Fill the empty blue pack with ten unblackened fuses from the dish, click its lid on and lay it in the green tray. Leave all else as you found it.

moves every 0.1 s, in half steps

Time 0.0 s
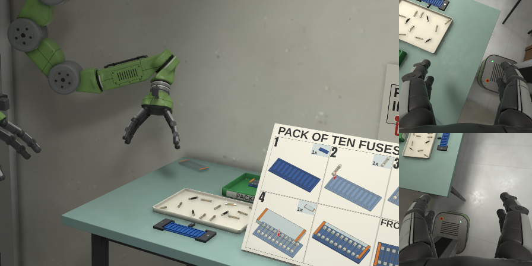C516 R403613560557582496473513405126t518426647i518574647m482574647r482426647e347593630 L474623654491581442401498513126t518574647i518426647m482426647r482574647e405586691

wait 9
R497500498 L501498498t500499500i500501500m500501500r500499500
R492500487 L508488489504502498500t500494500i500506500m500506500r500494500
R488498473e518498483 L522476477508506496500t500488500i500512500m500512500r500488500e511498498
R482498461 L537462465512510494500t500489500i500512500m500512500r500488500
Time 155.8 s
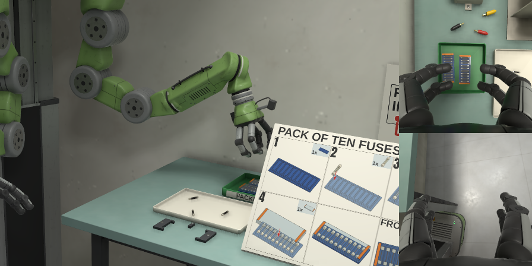C516 R400639539553582481449513415126t518426647i518574647m482574647r482426647e376616621 L551624632534591477450497413046t518531630i518469631m482469631r482531630e464600668

hold
hold
hold
hold
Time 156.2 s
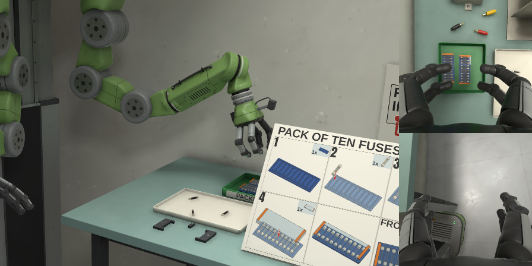C516 R400639539553582481449513415126t518426647i518574647m482574647r482426647e376616621 L551624632534591477450497413046t518531630i518469631m482469631r482531630e464600668

done
